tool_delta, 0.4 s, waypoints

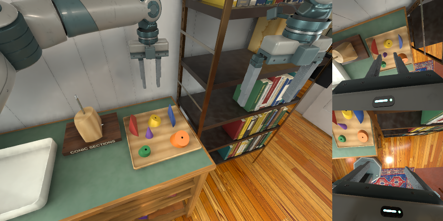R 282 268 345, 1 100 0, 99 -1 14, 128. L -59 336 528, -1 100 -1, 98 1 20, 44. Base. Camera 577, 0 67 74, 100 0 0

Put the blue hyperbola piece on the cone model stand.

R500500500 L510582577499500497483 B500500500
